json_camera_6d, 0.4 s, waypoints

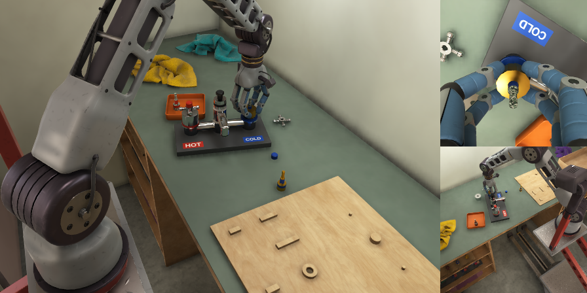R 88 -113 1090, 0 78 63, -79 39 -48, 19, tips 19 -18 146, 18 18 146, -18 17 146, -18 -18 146. Base. Camera 690, -1 -77 -64
{"arm": {"position": [0.088, -0.113, 1.090], "rotation": [0.616, 0.495, -0.612, -0.788, 0.391, -0.476], "gripper": 0.019, "thumb": [0.019, -0.018, 0.146], "index": [0.018, 0.018, 0.146], "middle": [-0.018, 0.017, 0.146], "ring": [-0.018, -0.018, 0.146]}, "base": [0.000, 0.000, 0.000]}

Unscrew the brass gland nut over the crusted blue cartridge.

{"arm": {"position": [0.088, -0.113, 1.090], "rotation": [0.700, 0.449, -0.556, -0.715, 0.444, -0.541], "gripper": 0.023, "thumb": [0.019, -0.020, 0.145], "index": [0.018, 0.020, 0.146], "middle": [-0.018, 0.019, 0.145], "ring": [-0.018, -0.021, 0.145]}, "base": [0.000, 0.000, 0.000]}
